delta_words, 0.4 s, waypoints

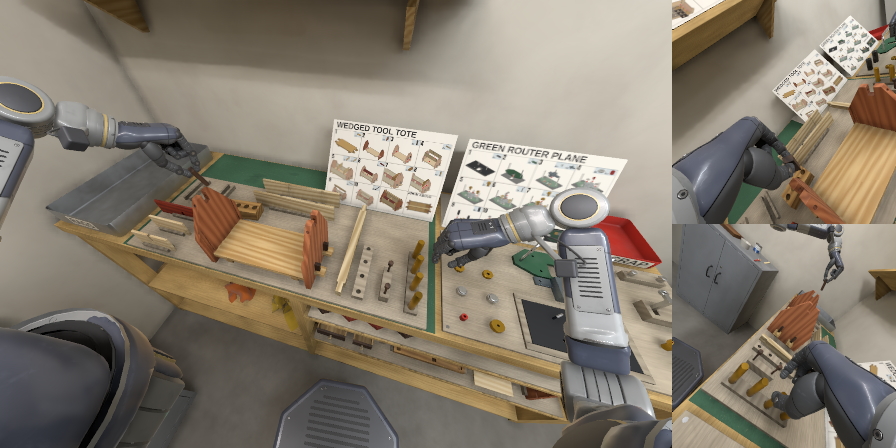R 253 451 278, -17 98 3, -97 -18 19, 11, tips 15 29 124, 15 66 125, 7 43 74, -10 40 66, -21 39 59. L -338 310 442, 23 97 12, -67 25 -70, 0, tips 15 -36 124, 16 -56 125, 7 -45 64, -10 -43 57, -22 -41 52. Base. Head 9 49. Camera 625, 0 75 66, 100 0 0

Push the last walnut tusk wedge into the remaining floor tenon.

R right 0 tipaway 0 open 1t500500500i499500500m500500500l500500500 L left 65 down 21 away 10 tipnear 2 ccw 17 tipright 8 close 1t501493498i501508498m500500500r500500500l500500500 B500500500
